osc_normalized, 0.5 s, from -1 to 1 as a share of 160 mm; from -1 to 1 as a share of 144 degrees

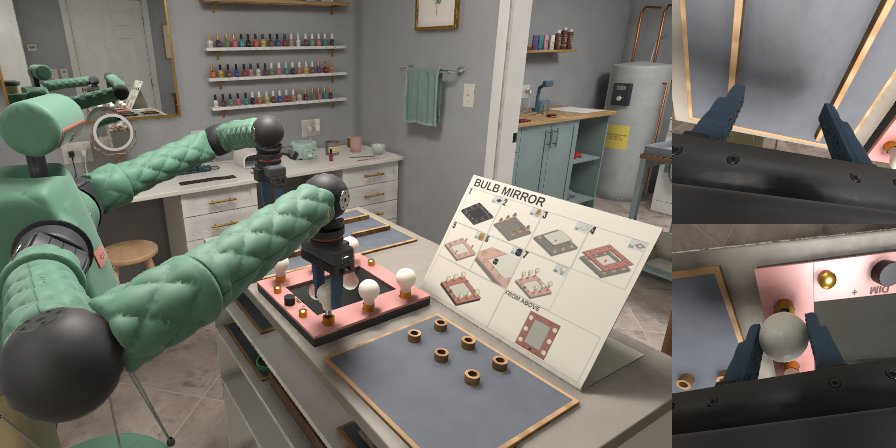R 595 -476 85, 0 0 -100, -29 96 0, 43. L 610 8 133, 0 0 -100, 18 -98 0, 78. Base. Camera 308 -1269 552, 34 87 -35, 93 -37 -2

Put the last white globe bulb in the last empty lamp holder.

[-0.004, 0.001, -0.065, 0.000, 0.000, -0.014, 0.32, 0.000, 0.000, 0.000, 0.000, 0.000, 0.000, -0.41, 0.000, 0.000, 0.000]
